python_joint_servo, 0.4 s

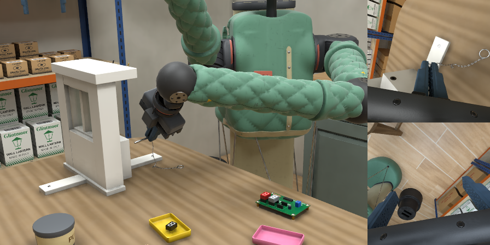R joints 125 8 63 106 51 98 55, 247 -769 389, 0 0 -100, 0 -100 0, 110. L joints 84 -8 -74 67 119 -90 -149, 664 -407 88, -58 -35 -74, 50 56 -66, 4. Torso joints 522. Camera 1704 -303 421, -96 -2 -28, -1 100 -4
right.servo_j([2.183, 0.132, 1.092, 1.856, 0.883, 1.711, 0.952])
right.gripper.move(0.110)
left.servo_j([1.471, -0.147, -1.300, 1.167, 2.072, -1.565, -2.594])
left.gripper.move(0.004)
torso.move(0.522)

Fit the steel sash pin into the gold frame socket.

right.servo_j([2.185, 0.132, 1.089, 1.854, 0.881, 1.713, 0.953])
left.servo_j([1.413, -0.190, -1.231, 1.066, 2.160, -1.656, -2.781])
left.gripper.move(0.000)
torso.move(0.520)
